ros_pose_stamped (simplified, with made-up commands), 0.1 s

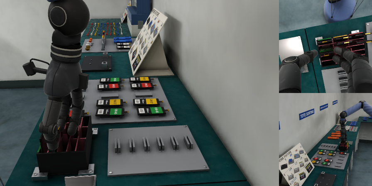R 509 -441 91, -17 4 -98, 41 91 -3, 48, tips 0 -36 177, 15 35 178, -15 34 178. Camera 535 -1006 416, 25 89 -39, 96 -27 0
pose: {position: {x: 0.5086, y: -0.4414, z: 0.0908}, orientation: {x: -0.210, y: -0.974, z: -0.004, w: 0.088}}
gripper: {position: 0.0484}
thumb: {thumb_x: 0.0000, thumb_y: -0.0361, thumb_z: 0.1768}
index: {index_x: 0.0152, index_y: 0.0354, index_z: 0.1778}
middle: {middle_x: -0.0152, middle_y: 0.0342, middle_z: 0.1780}

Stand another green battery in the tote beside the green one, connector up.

pose: {position: {x: 0.5112, y: -0.4424, z: 0.0943}, orientation: {x: -0.210, y: -0.974, z: -0.004, w: 0.088}}
gripper: {position: 0.0490}
thumb: {thumb_x: 0.0000, thumb_y: -0.0358, thumb_z: 0.1767}
index: {index_x: 0.0152, index_y: 0.0355, index_z: 0.1777}
middle: {middle_x: -0.0152, middle_y: 0.0349, middle_z: 0.1780}
